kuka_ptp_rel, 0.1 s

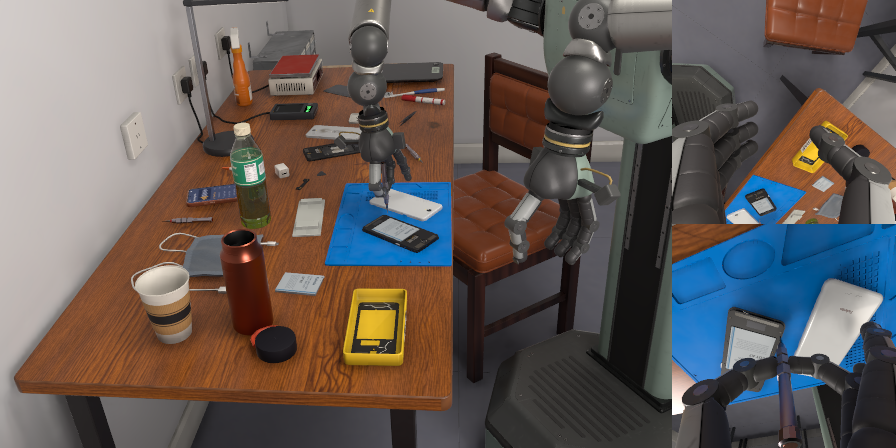R joints 114 48 -126 118 -65 13 -68, 442 -239 66, -9 8 -99, -72 -70 1, 5, tips 0 -13 129, 23 81 144, 0 10 131, -23 81 144. L joints 139 55 -126 125 -76 15 -26, 472 291 216, 18 1 -98, 98 -2 18, 52, tips 0 36 145, 23 -34 146, 0 -34 146, -23 -34 146. Torso joints 629. Base. Camera 1056 971 770, -33 -80 -49, -90 42 -8

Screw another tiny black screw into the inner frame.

R: PTP_REL {A1 0.35, A2 -1.29, A3 -0.68, A4 -0.67, A5 -0.25, A6 0.78, A7 -11.82}
R: GRIP(0.0)
L: GRIP(52.3)
